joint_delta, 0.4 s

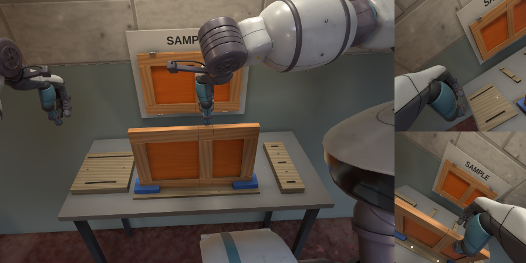R joints 156 13 -90 111 -99 93 -78, 608 180 336, 2 1 -100, 100 -6 2, 45, tips 21 26 153, 30 91 155, 6 91 154. L joints 126 86 -65 97 88 -78 8, 678 612 315, 0 0 -100, -100 5 0, 22, tips 21 -37 153, 30 -79 154, 6 -79 154. Torso joints 270. Base. Camera 16 247 705, 81 -6 -59, -9 -100 -3

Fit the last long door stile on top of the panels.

R526592527596543521502500t500500500i500500500m500500500 L500499500499500500500501t500500500i500500500m500500500 B500500500
